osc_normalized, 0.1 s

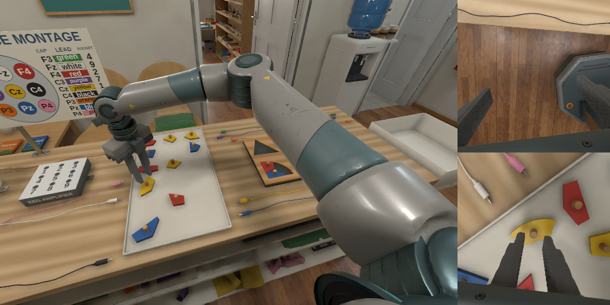R 654 -7 65, -1 -1 -100, 55 -84 0, 28. L 391 412 227, 0 0 -100, 0 -100 0, 128. Base. Head -29 41. Camera 129 -38 555, 66 -37 -66, -48 -88 0

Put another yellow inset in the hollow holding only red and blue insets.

[0.000, -0.001, -0.002, 0.000, 0.000, 0.000, 0.57, 0.000, 0.000, 0.000, 0.000, 0.000, 0.000, -1.00, 0.000, 0.000, 0.000, 0.000, 0.000]
